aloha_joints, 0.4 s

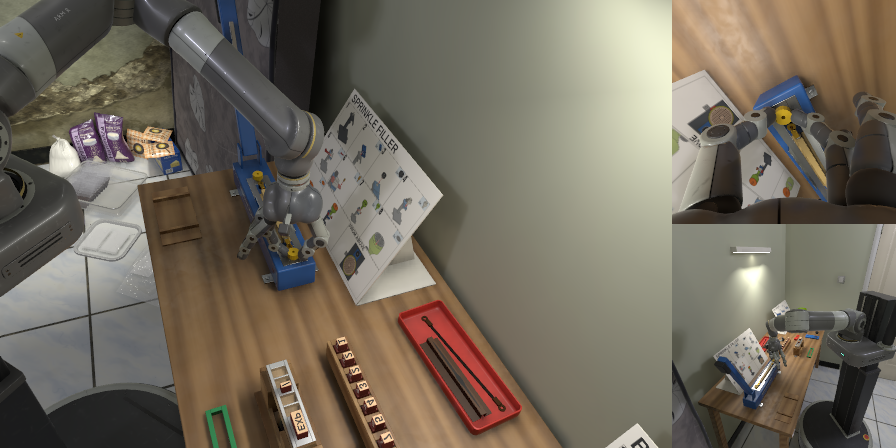R joints -15 77 -67 115 65 75 134, 438 -290 94, -1 0 -100, -32 95 0, 17, tips 0 -22 175, 30 98 175, 0 18 177, -30 95 176. Torso joints 862. Base. Camera -217 -700 868, 67 32 -67, 48 -88 6
[-0.270, 1.339, -1.172, 2.002, 1.140, 1.313, 2.346, 0.11, 0.000, -0.022, 0.175, 0.030, 0.098, 0.175, 0.000, 0.018, 0.177, -0.030, 0.095, 0.176, 0.862, 0.000, 0.000, 0.000]

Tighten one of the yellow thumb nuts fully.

[-0.270, 1.336, -1.173, 2.007, 1.147, 1.314, 2.349, 0.12, 0.000, -0.024, 0.175, 0.030, 0.097, 0.176, 0.000, 0.020, 0.177, -0.030, 0.095, 0.176, 0.862, 0.000, 0.000, 0.000]
